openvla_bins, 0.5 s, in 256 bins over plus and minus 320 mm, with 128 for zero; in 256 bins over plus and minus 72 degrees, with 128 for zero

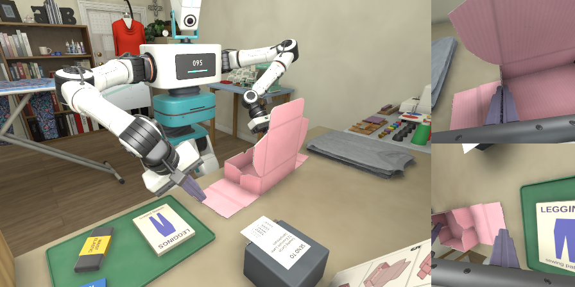R -41 140 618, 39 59 71, -79 61 -7, 0. L 257 41 875, 46 86 -24, -78 25 -58, 2. Base. Camera 1213, 0 -92 -40

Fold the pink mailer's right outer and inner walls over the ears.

127 141 135 128 129 129 0 129 128 129 120 126 134 1 128 128 128
